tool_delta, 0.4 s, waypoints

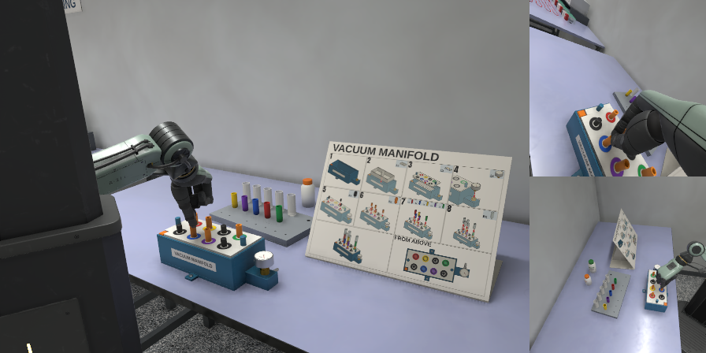R -200 414 991, 2 100 8, 10 -8 99, 0, tips 18 51 148, 22 64 151, 8 52 83, -14 49 74. Base. Camera 545, -2 31 95, 100 6 0

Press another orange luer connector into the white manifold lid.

R491496490501501498501t502503499i501495499m500501497r500501498 B500500500
